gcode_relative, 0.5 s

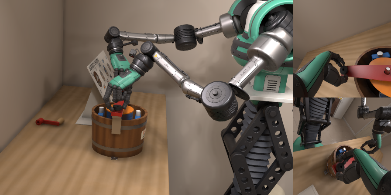R 505 -124 212, 0 -1 -100, -55 84 -1, 36, tips 15 21 124, 24 73 126, 6 73 126, -10 41 65, -21 39 59. L 505 123 210, 1 0 -100, -87 -49 0, 35, tips 14 -22 124, 24 -72 125, 6 -72 126, -10 -40 66, -21 -39 59. Base. Camera 396 1422 645, 1 -96 -29, -100 -3 8

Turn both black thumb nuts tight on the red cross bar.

T1 G91 G1 X-0.5 Y0.9 Z0.0 A0.2 B0.0 C-0.2 S26.3
T1 M100 (thumb) 0.3 4.5 0.0
T1 M100 (index) 0.0 -6.8 0.0
T1 M100 (middle) 0.1 -5.6 0.1
T1 M100 (ring) 0.1 -1.0 1.4
T2 G91 G1 X0.0 Y0.0 Z0.0 A0.0 B-0.1 C-0.5 S26.1
T2 M100 (thumb) 0.9 -5.1 0.0
T2 M100 (index) 0.0 3.9 0.0
T2 M100 (middle) 0.0 6.1 -1.0
